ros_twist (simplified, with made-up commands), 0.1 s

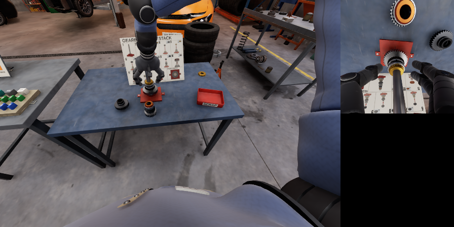R 694 79 142, 33 12 -94, -11 99 9, 73, tips 0 -48 176, 15 47 178, -15 47 178. Base. Camera 132 -8 525, 63 -4 -77, -6 -100 0

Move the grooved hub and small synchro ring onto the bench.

twist: {linear: {x: 0.074, y: 0.007, z: -0.087}, angular: {x: 0.00, y: 0.00, z: 0.00}}
gripper: {position: 0.061}
thumb: {thumb_x: 0.000, thumb_y: -0.010, thumb_z: -0.003}
index: {index_x: 0.000, index_y: 0.010, index_z: 0.000}
middle: {middle_x: 0.000, middle_y: 0.010, middle_z: 0.000}
cmd_vel: {linear: {x: 0.000, y: 0.000}, angular: {z: 0.00}}
